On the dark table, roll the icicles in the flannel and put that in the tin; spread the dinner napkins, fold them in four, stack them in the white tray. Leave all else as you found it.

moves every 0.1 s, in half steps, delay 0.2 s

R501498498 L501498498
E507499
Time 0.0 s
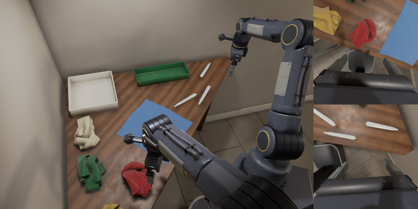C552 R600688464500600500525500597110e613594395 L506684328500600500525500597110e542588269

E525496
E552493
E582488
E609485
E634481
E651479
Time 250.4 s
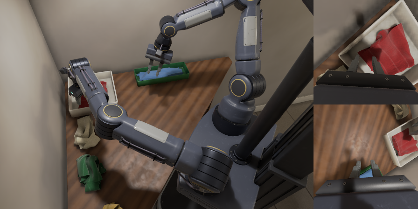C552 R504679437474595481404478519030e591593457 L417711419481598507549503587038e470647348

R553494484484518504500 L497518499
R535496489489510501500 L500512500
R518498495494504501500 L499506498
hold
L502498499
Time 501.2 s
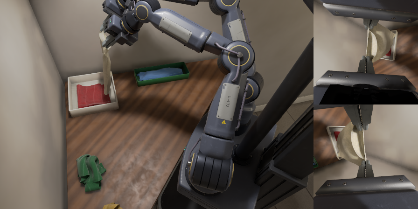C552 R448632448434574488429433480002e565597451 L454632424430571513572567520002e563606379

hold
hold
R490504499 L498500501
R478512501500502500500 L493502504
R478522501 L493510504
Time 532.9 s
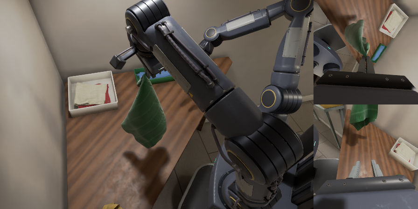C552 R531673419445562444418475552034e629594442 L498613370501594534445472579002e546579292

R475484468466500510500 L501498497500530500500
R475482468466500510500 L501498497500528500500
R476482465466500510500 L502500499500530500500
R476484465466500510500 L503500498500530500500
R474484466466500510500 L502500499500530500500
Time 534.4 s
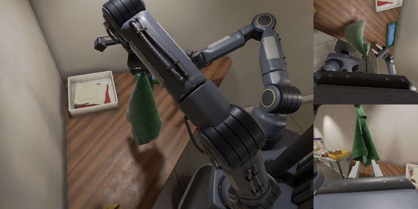C552 R515663399439500421421500561034e620632467 L498613370521594527502473596002e536583300

hold
hold
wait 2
R490500487500494500500
R475498475500488500500
R460498465500484500500
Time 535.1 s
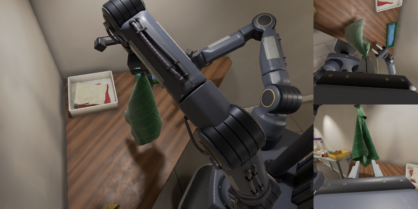C552 R515663399439500421421500561034e620632467 L498613370521594527502473596002e536583300

R455498461500482500500
R460498461500484500500
R468496463500488500500
R476496465500494500500
R482498467
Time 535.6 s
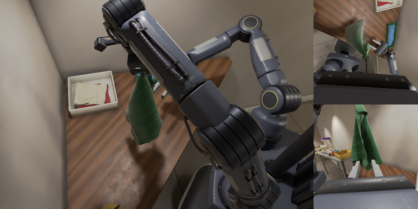C552 R505663391451500413413500549034e603634465 L498613370521594527502473596002e536583300

R484498468
R486498471
R486498471
R488500475
R494500485
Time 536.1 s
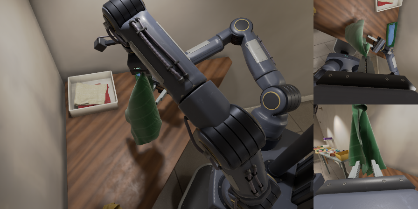C552 R499663382453500412411500547034e594636463 L498613370521594527502473596002e536583299

R500498496
hold
hold
R502500499500500500496
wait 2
R502498499
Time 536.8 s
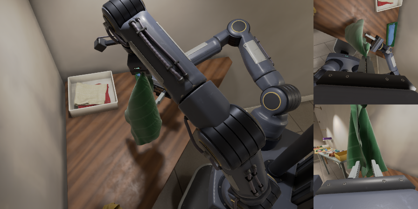C552 R498663379453500412412500547034e592637462 L498613370521594527502472596002e536583299

R502498499500500500496
R502498499500500500496
R502498499501500502496
R502498499501500502496e494490494
R502498499500500500496e494490494
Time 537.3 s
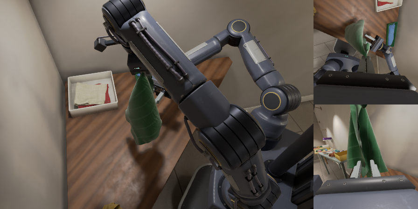C552 R498663379453500412412500547024e592637462 L498613370521594527502472596002e536583299

R501498497502500499496e496498497
R502498499502500499496
R502500499500500500496
R503500498500500500496
R502498499500500500496
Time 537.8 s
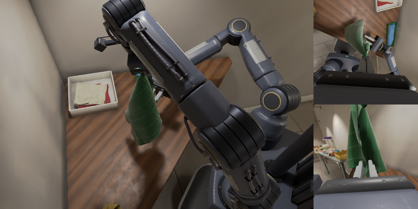C552 R498663379453500412412500547014e592635462 L498613370521594527502472596002e536583300

R502498499500500500497
R502498499500500500497
hold
R501498497500500500497
hold
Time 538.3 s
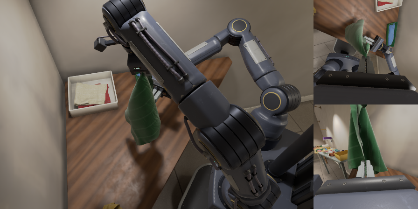C552 R498663379453500412412500547004e592636462 L498613370521594527502472596002e536583300

hold
hold
hold
R502498499500500500505
hold
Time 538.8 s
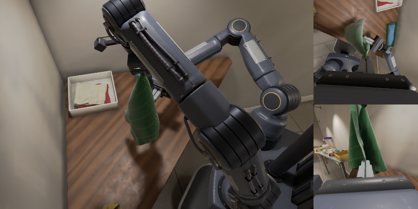C552 R498663379453500412412500547002e592636462 L498613370521594527502472596002e536583300

R505496504503500501500 L501500497503502501500
R511490512509500500500 L501504497504504500500
R518480524518500499500 L500508496507506501500
R525470536526498497500 L500510491510510501500
R531464543532498496500 L499512489513512502500
R532462544534500495500 L497514490514512504500
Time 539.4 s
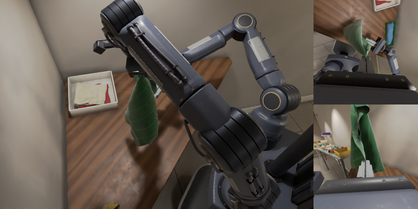C552 R501659385454512412411496546002e598624459 L498615369522593530507467594002e537583297

R532460544534500495500 L498516492514514504500
R529458543533498498500 L501516493513514502500
R524460539534498499500 L502516495513512502500
R518468529533496502500 L503512496513510502500
R516472521532494508500 L503510498511510503500
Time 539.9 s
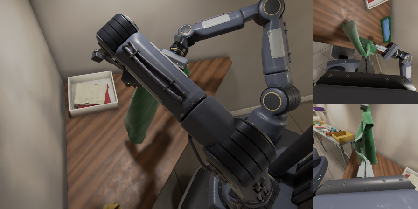C552 R508649396455538419411485543002e608604450 L497619367524589538518457589002e538583292

R514476517531492510500 L503510498511510503500
R511476515531492510500 L504508500511510503500
R510476513533492509500 L503508498509508504500
R511476515531494510500 L504508500509508504500
R511474515532494512500 L504508500509508504500
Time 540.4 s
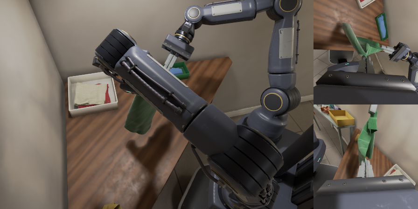C552 R512642401456558431410467530002e614594441 L497622367525586545527449582002e539582288

R511474515531492510500 L504510500509508504500
R510474513533492509500 L505510502511510503500
R510474513534492511500 L505510502511510503500
R510474513532492512500 L508510502508508502500
R510474513531492510500 L509510504509508504500
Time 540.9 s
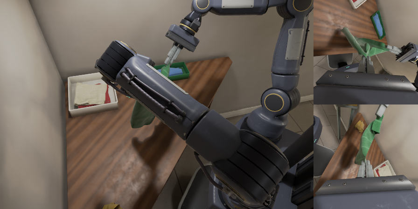C552 R514636406454572448413452512002e619587433 L498625368527582550536443574002e541582286

R510474513531494510500 L507510505509510504500
R509476511531492510500 L507510505511510503500
R509476511531492510500 L510510506511510503500
R509476511531492510500 L509510509509508504500
R508480507530490509500 L508510507510508506500
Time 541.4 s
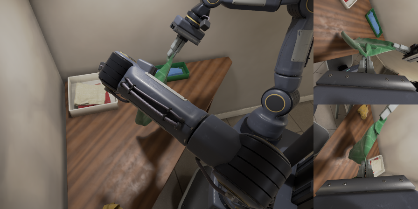C552 R516629410449580468418443490002e624583427 L500629369529578555543438565002e541582284

R507482508532488508500 L508510507511508508500
R507484508530486509500 L511508508511508508500
R507484508530486509500 L511508508509508509500
R505484509530486509500 L509508509509508509500
R504484507530486509500 L510508510511508508500
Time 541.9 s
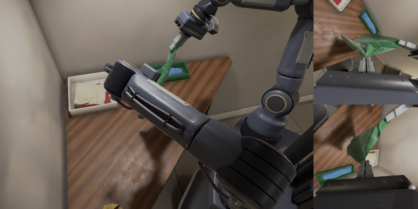C552 R518624412444582487427444461002e629581421 L502632372529574561553435554002e542582283

R506484506532486508500 L512508509512508509500
R507484508532488508500 L512508509512508509500
R507484508530486509500 L511510512511508508500
R506486506529486507500 L511510512511508508500
R506486506529486507500 L513510511511508508500
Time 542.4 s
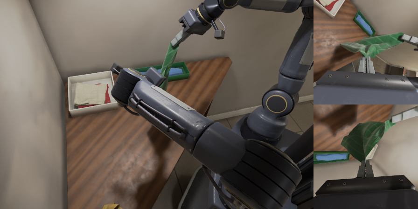C552 R519619415439579503437454437002e632580418 L505635375528569566562434543002e543582281

R505484504530486509500 L514508513511508508500
R506486506530486509500 L512508514509508509500
R504486507530486509500 L511508512510508510500
R505486509530488509500 L511510512512510509500
R506484506530488509500 L514508513511510508500
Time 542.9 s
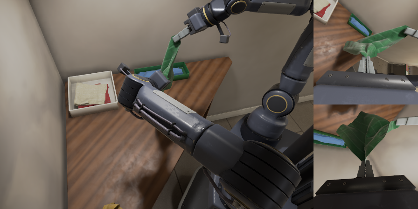C552 R519616416433572515449469420002e636579414 L508637378528565570569435532002e543582281

R506484506532486508500 L514510513511508508500
R504486507529486507500 L513508511511508508500
R506486506529486507500 L511508512511508508500
R506488506524488507500 L509506511508506507500
R505490504519492505500 L508506507506504506500
